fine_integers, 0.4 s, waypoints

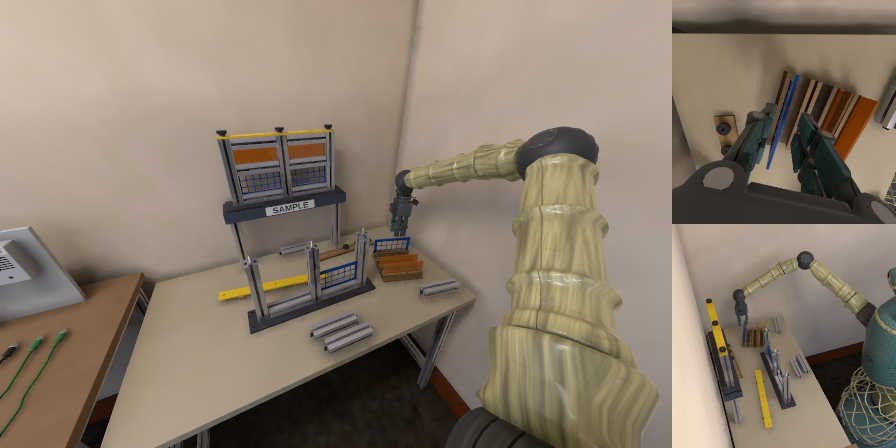R 723 -731 147, 0 1 -100, -92 40 1, 31. Base. Head -31 30. Camera 128 -50 678, 74 -44 -50, -51 -86 0
72327,-73131,14698,-17251,26209,168,3100,0,0,0,-5396,5234

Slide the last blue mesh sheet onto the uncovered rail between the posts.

72374,-73079,14818,-17193,26276,38,2727,1,0,1,-5392,5235
